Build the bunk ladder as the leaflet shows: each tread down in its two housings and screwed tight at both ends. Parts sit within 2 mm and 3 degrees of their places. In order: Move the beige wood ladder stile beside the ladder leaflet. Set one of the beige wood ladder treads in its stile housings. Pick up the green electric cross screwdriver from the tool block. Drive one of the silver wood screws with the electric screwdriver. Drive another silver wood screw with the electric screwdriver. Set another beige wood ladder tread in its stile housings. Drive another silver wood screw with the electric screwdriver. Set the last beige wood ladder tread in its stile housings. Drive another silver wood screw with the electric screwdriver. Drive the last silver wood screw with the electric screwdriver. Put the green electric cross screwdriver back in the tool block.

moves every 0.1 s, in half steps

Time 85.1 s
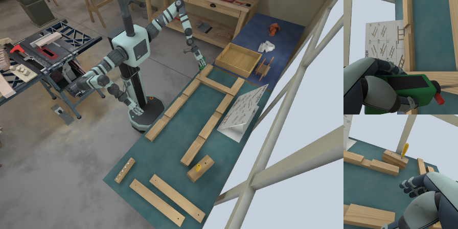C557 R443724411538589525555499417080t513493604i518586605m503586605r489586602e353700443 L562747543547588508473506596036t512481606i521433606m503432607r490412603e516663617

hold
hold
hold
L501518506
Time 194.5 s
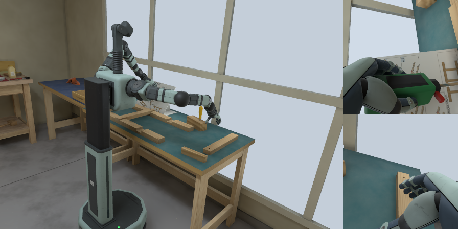C519 R582646649483589543592500538077t513495605i518584605m503584606r489585602e518587570 L462626785504587548400505500036t512479605i521431606m504431607r488407601e408533726

L497508497
L498506499
hold
hold
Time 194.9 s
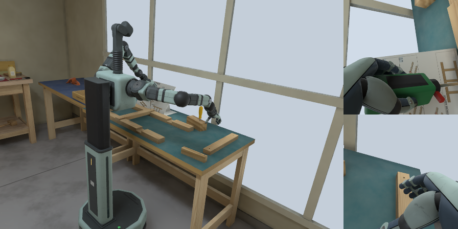C519 R582646649483589543592500538077t513495605i518584605m503584606r489585602e518587570 L462628785504587548400505500036t512479605i521431606m504431607r488407601e408534727

hold
L496508499
L496520499
L496526499
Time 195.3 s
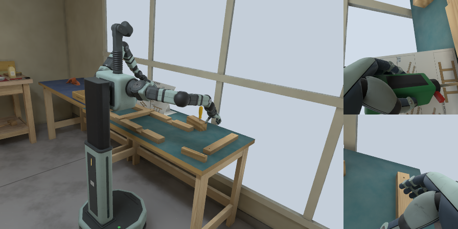C519 R582646649483589543592499538077t513495605i518584605m503584606r489585602e518587570 L462631785504587548400505500036t512479605i521431606m504431607r488407601e409535728

L496522499499500498500
L498516499
L498512499
L498506499500500500500
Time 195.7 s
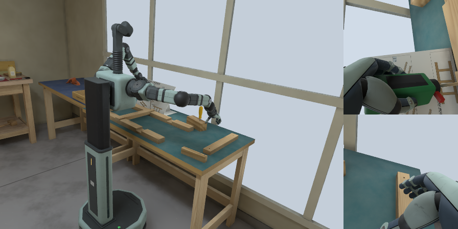C519 R582646649483589543592500538077t513495605i518584605m503585606r489585602e518587570 L462634785505588548400506500036t512479605i521431606m504431607r488406601e410538730

L497504497
L496506499
hold
hold
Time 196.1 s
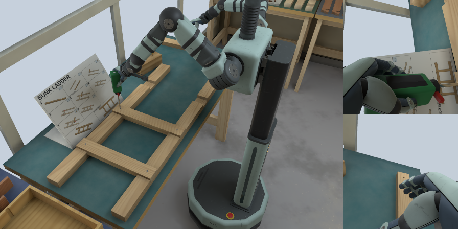C543 R528736700464589471437499577077t513495605i518584605m503585606r489585602e621676662 L432724546452587491529506405036t511479605i521431606m504431607r488406600e499628512

hold
hold
hold
hold
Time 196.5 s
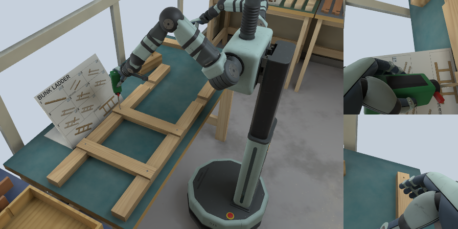C543 R528736700464589471437499577077t513495605i518584605m503585606r489585602e621676662 L432724546453588491529506405036t511479605i521431606m504431607r488406600e499628512

hold
L502508496
L502512496
L502514496
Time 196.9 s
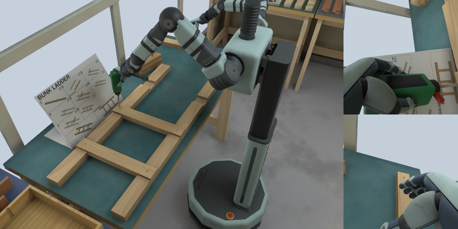C543 R528735700464589471437499577077t513495605i518584605m503585606r489585602e621676662 L432724546452587491530506405036t511480605i521431606m504431606r488406600e499628512

L502516496t506464484
L500518496
L500520496t505464484
L500522494
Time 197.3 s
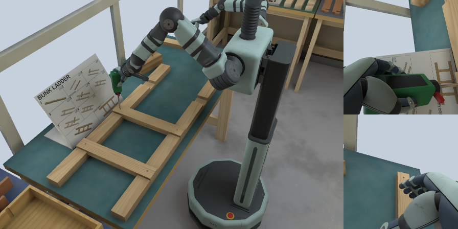C543 R528735700464589471437499577077t513495605i518584605m503585606r489585602e621676662 L432724547452587491530506405036t512480605i521431606m504431606r488406600e498628513

Lt504464484
Lt504464484
hold
hold
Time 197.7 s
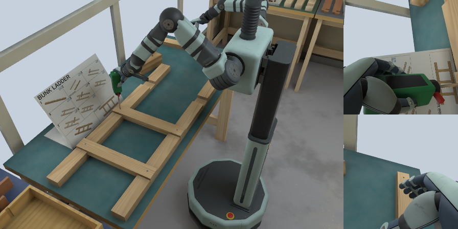C543 R528735700464589471437499577077t513495605i518584605m503584606r489585602e621676662 L432725547452587491530506405036t511480605i521431606m504431606r488406600e498628513

hold
hold
hold
L500518494
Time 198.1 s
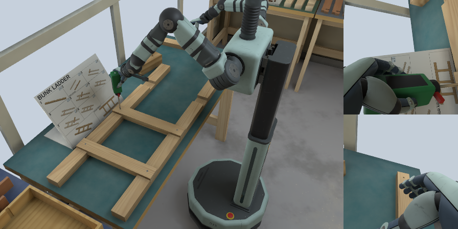C543 R528735700464589471437499577077t513495605i518584605m503584606r489585602e621676662 L432725547452587491530506405036t511480605i521431606m504431606r488406600e498628513

hold
hold
hold
L500518496
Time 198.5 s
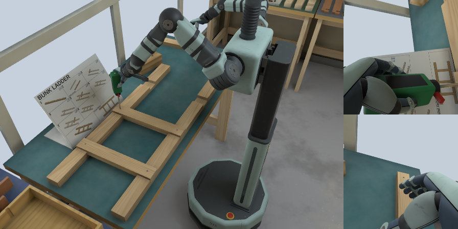C543 R528735700464589471437499577077t513495605i518584605m503584606r489585602e621676662 L432725547452587491530506405036t512480605i521431606m504431606r488406600e498629513

hold
hold
hold
hold
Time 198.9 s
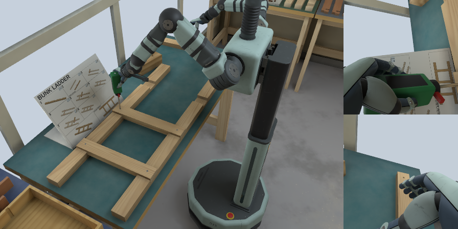C543 R528735700464589471437499577077t513495605i518584605m503584606r489585602e621676662 L432726547452587490530506405036t512480605i521431606m504431606r488406600e498629513

hold
hold
L502516494
hold
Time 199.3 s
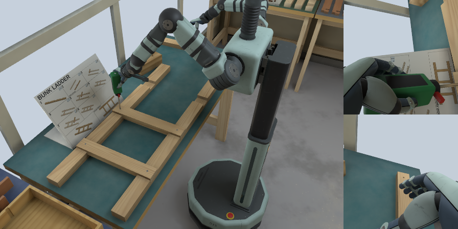C543 R528735700464589471437499577077t513495605i518584605m503585606r489585602e621676662 L432726547452587490530506405036t512480605i521431606m504431606r488406600e498629513

hold
hold
L500516496
hold
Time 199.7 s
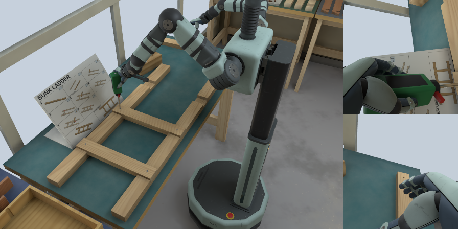C543 R528735700464589471437499577077t513495605i518584605m503584606r489585602e621676662 L432726547452587490530506405036t512480605i521431606m504431606r488406600e498629513

hold
hold
hold
L500516494
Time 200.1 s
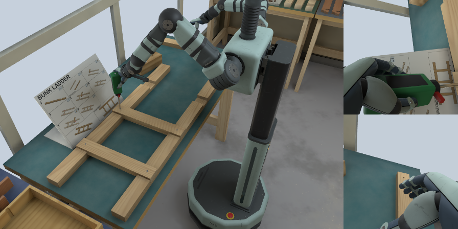C543 R528735700464589471437499577077t513495605i518584605m503584606r489585602e621676662 L432726547452587490530506405036t512480605i521431606m504431606r488406600e498629513

hold
hold
L500516496
hold
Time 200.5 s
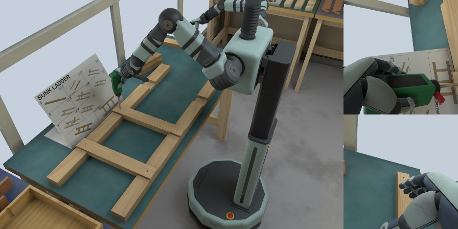C543 R528735700464589471437499577077t513495605i518584605m503584606r489585602e621676662 L432726547452587490530506405036t512480605i521431606m504431606r488406600e498629513

hold
hold
hold
hold
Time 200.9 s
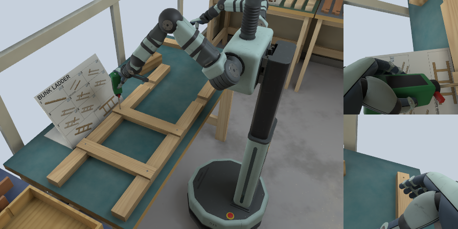C543 R528735700464589471437499577077t513495605i518584605m503584606r489585602e621676662 L432726547452587490530506405036t512480605i521431606m504431606r488406600e498629513

L500516496
hold
hold
hold
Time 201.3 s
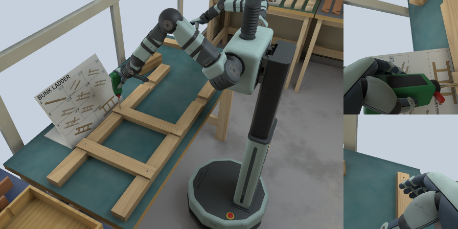C543 R528735700464589471437499577077t513495605i518584605m503584606r489585602e621676662 L432726547452587490530506405036t512480605i521431606m504431606r488406600e498629513

L500516494
hold
hold
L502518496
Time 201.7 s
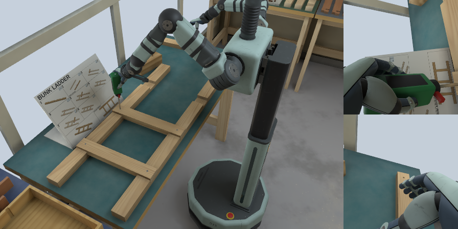C543 R528735700464589471437499577077t513495605i518584605m503584606r489585602e621676662 L432726546452587490530506405036t512480605i521431606m504431606r488406600e498629513

hold
hold
hold
hold
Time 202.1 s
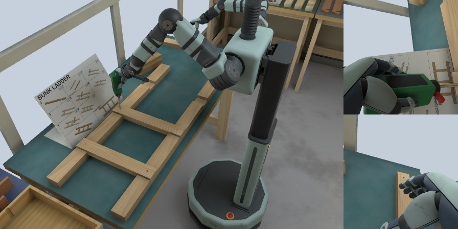C543 R528735700464589471437499577077t513495605i518584605m503584606r489585602e621676662 L432727547452587490530506405036t512480605i521431606m504432606r488406600e498629513

hold
hold
L500518494
hold
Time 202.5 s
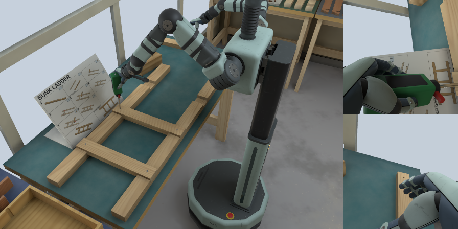C543 R528735700464589471437499577077t513495605i518584605m503584606r489585602e621676662 L432727547452587490530506405036t512480605i521431606m504432606r488406600e498629513

hold
hold
hold
hold
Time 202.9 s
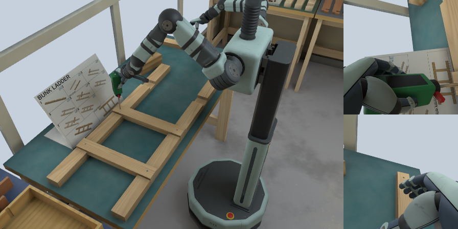C543 R528735700464589471437499577077t513495605i518584605m503584606r489585602e621676662 L432727546452587490530506405036t513480605i521431606m504432606r488406600e497630513

hold
L500518496
L500520496
L500522496
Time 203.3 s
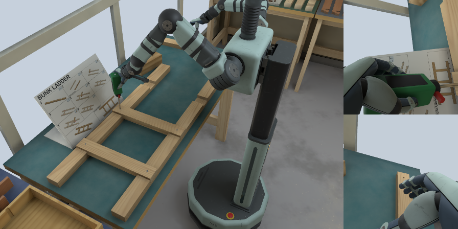C543 R528735700464589471437499577077t513495605i518584605m503584606r489585602e621676662 L432727547452587490530506405036t513480605i521431606m504432606r488406600e497630513

hold
L500524494
L500526494
L500526494
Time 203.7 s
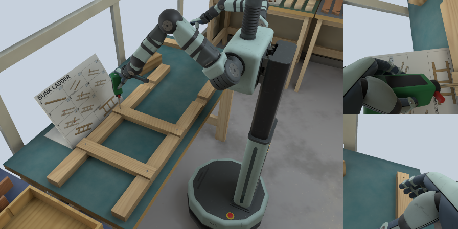C543 R528735700464588471437499577077t513495605i518584605m503584606r489585602e621676662 L432727547452587490530506405036t513480605i520431606m504432606r488406600e497630513

hold
hold
hold
L498526496
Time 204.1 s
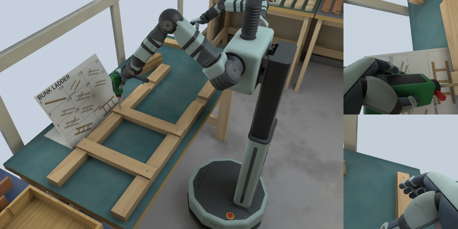C543 R528735700464589471437499577077t513495605i518584605m503584606r489585602e620676662 L432727546452587490531506405036t516480605i520431606m503433606r488406600e497630514

L498528496
hold
hold
hold
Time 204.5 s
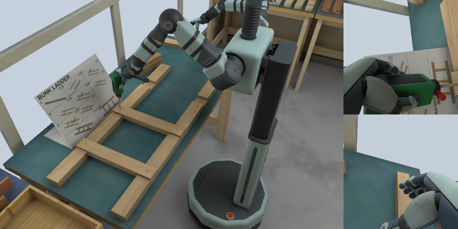C543 R528735700464588471437499577077t513495605i518584605m503584606r489585602e620676662 L432727546452587489531506405036t517480605i520431606m503433606r488406600e497630514

L498528496
R496500504500508500500t499503500i500497500m500498500r500497500 L500508496
R494500516500524500500t500504501i500498501m501500500 L502470496500500500500
R496498522500536500500t500515502i500492502m500496500 L498444478502494502500t501464484
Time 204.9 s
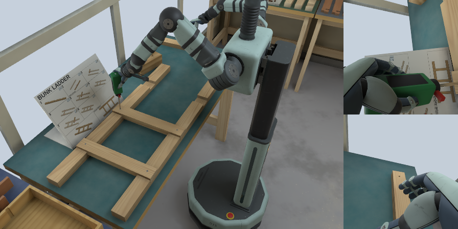C543 R527736703461589475446500584072t513498605i517582606m503584606r489582602e621676662 L432724546453588488532505406036t514480605i521431606m504431607r488407601e499628514

R502496524500538502500t500501500i500499500m500498500 L496438446502488502500t501464484m500514497
R508494522500538502500t500503500i500499500m500499500 L499456414502484502500
R506496522502540502500t500514500i500494500m500496500 L493470394502480502500t500464484
R500498522502540502500t500496499i500502499m500499500 L487480386502476500500t500463483
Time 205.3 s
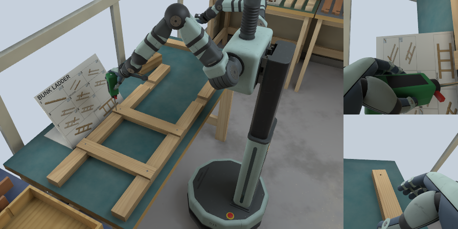C543 R527735709454588487472499596057t513509606i517576607m503580606r489582602e619675663 L431716528454587484544506411036t512480605i521431606m504431607r488407601e504621505

R496500524500538500500t500502500i500499500m500498500 L483488388500476498500t500463483
R496500526500538500500t500489499i500505499m500501500 L485492390498476500500
R500500526500540500500t500493499 L487492388500474500500
R502498524500540502500 L489494388500474500500
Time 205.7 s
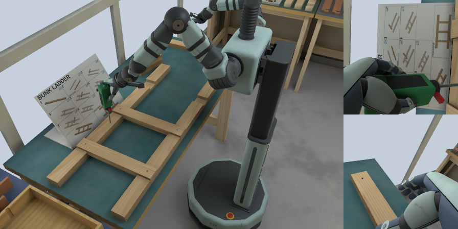C543 R526736715452588500500500600068t513500605i517581606m503580606r489582602e612671664 L427715504459588476560506420036t510480604i521431606m504431607r488407601e505620495

R500496524502540502500 L489494386500476500500
R500498524502540502500 L491496412500482500500
R498498524500538500500 L494498454
R498506524500536500500
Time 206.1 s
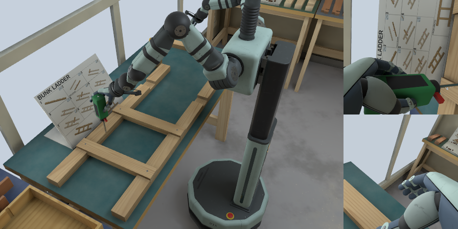C543 R525735721453587514528500596070t513498605i517581606m503580606r489582602e600667665 L426715489462588472568506427036t510480604i521431606m504431607r488407601e505621488

R498518524500534500500
R502542520500526502500
R502570510500516502500
R504584502
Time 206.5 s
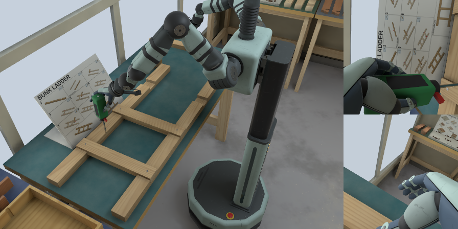C543 R525747725455587521543500590070t513498605i517581606m503580606r489582602e589669664 L426715490462588471568506427036t510480604i521431606m504431607r488407601e505621488

R504582498
R504560498
R504528498
hold
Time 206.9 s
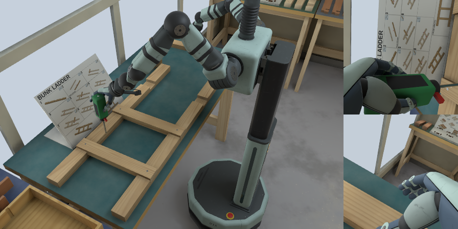C543 R525757725455587521543500590070t513498605i517581606m503580606r489582602e584675664 L425715490462588471568506427036t510480604i521431606m504431607r488407601e505621488

hold
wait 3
L502498500
hold
hold
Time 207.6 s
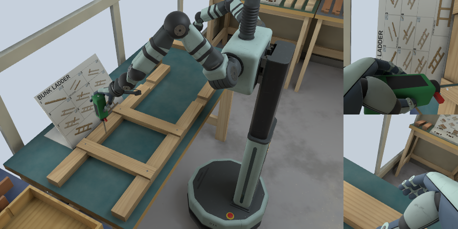C543 R525757725455587521543500590070t513498605i517581606m503580606r489582602e584675664 L426715490462588472568506427036t510480604i521431606m504431607r488407601e505621488

R502520490502500500500
R500544486502500502500
R500558490
R502558496e478540494
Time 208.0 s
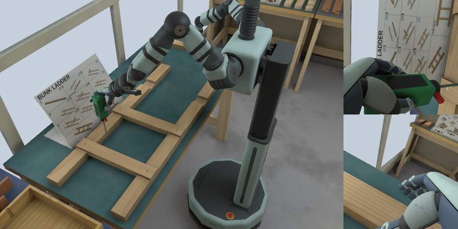C543 R525765723454586522543500590070t513498605i517581606m503580606r489582602e581679664 L426715490462588472568506427036t510480604i521431606m504431607r488407601e505621488

R504550498e482538494
R502534498 L504496500
R502516498
hold
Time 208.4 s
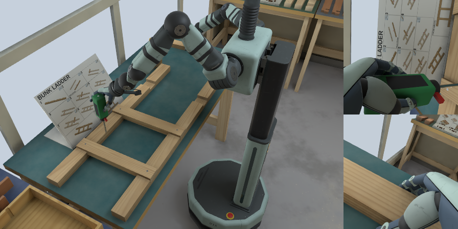C543 R525773723454586522543500590070t513498605i517581606m503580606r489582602e579684663 L426715490462588471568506427036t510480604i521431606m504431607r488407601e505621488

hold
Rt500501500m500499500r500499500
Rt500504500i500496500m500496500r500496500
Rr500496500
Rt500504500m500496500r500495500
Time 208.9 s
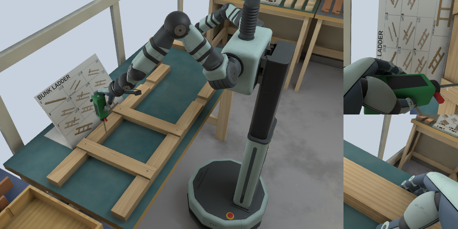C543 R525773723454586522543500590063t513501605i517577606m503577606r489578602e579684663 L426715490462588471568506427036t510480604i521431606m504431607r488407601e505621488

Rt500503500i500496500m500496500r500495500
Rt500503500m500495500r500495500
Rt500503500i500496500r500495500
Rt500503500i500496500m500501500r500495500
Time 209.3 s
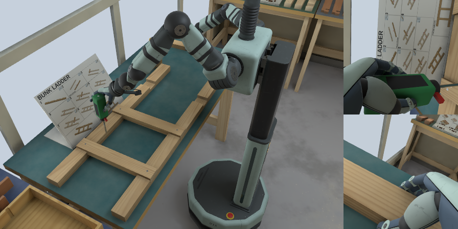C543 R525773723454586522543500590056t513505605i517573606m503574606r489573602e579684663 L426715490462588471568506427036t510480604i521431606m504431607r488407601e505621488

Rt500503500i500496500r501500500
Rt500499500i500501500m500499500
Rt500512500i500494500m500494499r500498500
Rt501525497i500487499m500490498r500496500
Rt502535493i500480498m500489498r500495500
Rt502533493r500494500
Rt503534492i500480497m500488498
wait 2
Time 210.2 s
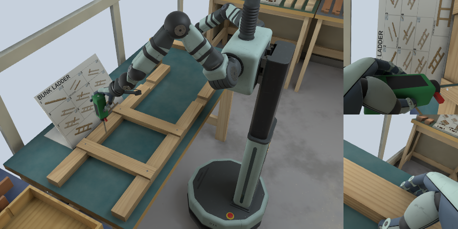C543 R525773723454586522543500590052t513507605i518572605m503572605r489573602e579684663 L426715490462588471568506427036t510480604i521431606m504431607r488407601e505621488

R502482498i499480497 L502458498
R502464498 L502420498498498502500
R502438500 L504398498
R508424496 L508400498
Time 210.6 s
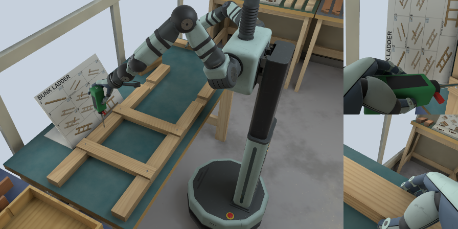C543 R525767723454586522543500590052t514507605i517572605m503572605r489572603e582680664 L425702490462587470568505427036t510480604i521431606m504431607r488407601e513615490

R514430478 L504400498e542474518
R524450456 L502410498e530482536
R536474434 L500444498e514492534
R545490420t500534492m501488498r501494499 L502480498
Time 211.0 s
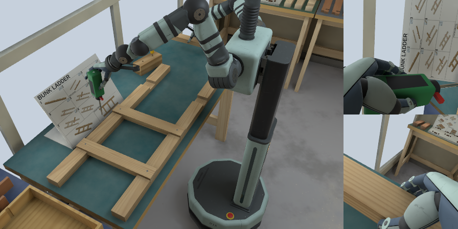C543 R530756715454586522543500590052t514507605i517572605m503572605r489572603e591674665 L426685490461587470569506427036t510480604i521431606m504431607r488407601e520611495

R551498410
R551496408 L502498496
R551496410
R547498416
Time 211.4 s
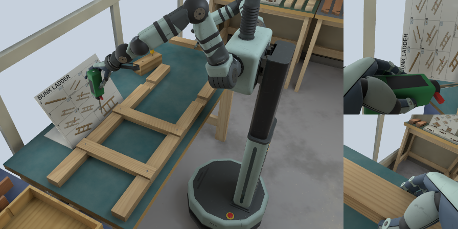C543 R540756697454586522543500590052t513507605i517571605m503572605r489571602e601674665 L426685490462588470569505427036t510480604i521431606m504431607r488407601e520611495

R528498446
R510498480500500500500
hold
hold
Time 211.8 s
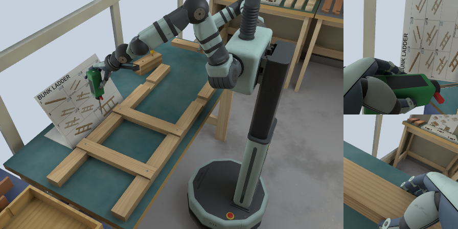C543 R543756690454586522543500590052t513507605i517571605m503572605r489572602e602674665 L426685490462587470568505427036t510480604i521431606m504431607r488407601e520611495

hold
hold
R504498496 L504496494
R504498496 L504496494
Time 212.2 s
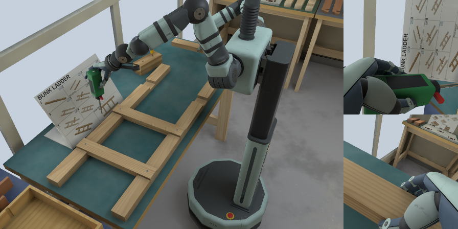C543 R544757690454586522543500590052t513507605i517571605m503572605r489572602e602674665 L426685490462587470568506427036t510480604i521431606m504431607r488407601e520611495

hold
hold
hold
B499504500
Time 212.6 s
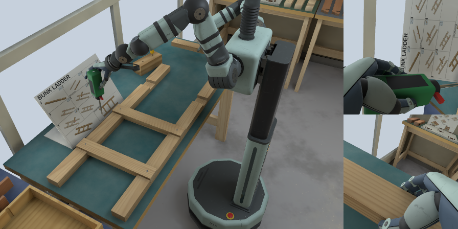C543 R544757690454586522543500590052t513507605i517571605m503572605r489572602e602674665 L426685490462587470568505427036t510480604i521431606m504431607r488407601e520611495

B498512500
B497521500
L500500488 B495529500
B494537500
